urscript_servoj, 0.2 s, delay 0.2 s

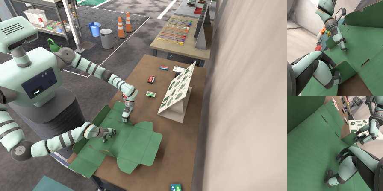R joints 67 29 -64 80 70 -55 2, 565 18 802, 26 -8 -96, 32 95 1, 26, tips 16 13 90, 14 65 91, 5 37 62. L joints 55 34 -24 70 105 -86 -36, 609 148 861, 16 -9 -98, -17 98 -12, 0, tips 13 -26 92, 17 -38 90, 5 -38 55. Torso joints 219. Base. Camera 943 -302 1695, -31 62 -72, 88 48 4
servoj([1.1648, 0.5013, -1.1091, 1.4044, 1.2233, -0.9547, 0.0414]) # right
rq_move(174) # right
set_thumb([0.016, 0.013, 0.090]) # right
set_index([0.014, 0.065, 0.091]) # right
set_middle([0.005, 0.037, 0.062]) # right
servoj([0.9614, 0.5917, -0.4134, 1.2176, 1.8245, -1.5039, -0.6224]) # left
rq_move(255) # left
set_thumb([0.013, -0.026, 0.092]) # left
set_index([0.017, -0.038, 0.090]) # left
set_middle([0.005, -0.038, 0.055]) # left
set_torso([0.219])
set_base([0.000, 0.000, 0.0000])

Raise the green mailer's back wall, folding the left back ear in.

servoj([1.1535, 0.4920, -1.1138, 1.3771, 1.2188, -0.9315, 0.0136]) # right
set_thumb([0.018, 0.013, 0.091]) # right
set_index([0.014, 0.064, 0.093]) # right
servoj([0.8810, 0.6585, -0.4859, 1.5065, 1.6473, -1.4585, -0.3400]) # left
set_thumb([0.016, -0.034, 0.086]) # left
set_index([0.019, -0.030, 0.083]) # left
set_middle([0.005, -0.038, 0.053]) # left
set_base([0.000, 0.000, 0.0002])
